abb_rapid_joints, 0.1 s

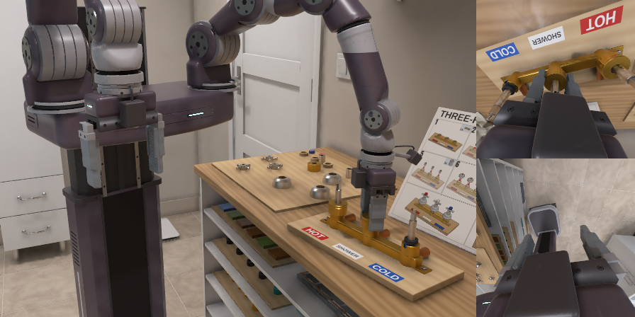R joints 3 4 29 116 0 31 -3, 358 -206 260, 0 0 -100, 0 -100 0, 94. L joints 13 55 17 87 0 22 -137, 474 288 72, 0 0 -100, -83 56 0, 41. Torso joints 852. Base. Camera 1013 -526 491, -74 61 -29, 64 77 -1
T_ROB_R: MoveAbsJ [3.4,4.4,28.6,115.9,-0.1,31.1,-3.4], vmax, fine, tool0;
T_ROB_R: g_MoveTo 94.0;
T_ROB_L: MoveAbsJ [13.4,54.8,16.5,86.8,-0.3,22.0,-137.3], vmax, fine, tool0;
T_ROB_L: g_MoveTo 41.4;
Set_torso [852.3];
Set_base [0.0,0.0,0.0];

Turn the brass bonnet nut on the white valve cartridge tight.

T_ROB_L: MoveAbsJ [13.5,54.8,16.5,86.8,-0.3,22.0,-137.4], vmax, fine, tool0;
T_ROB_L: g_MoveTo 53.4;
Set_base [-0.1,0.0,0.0];
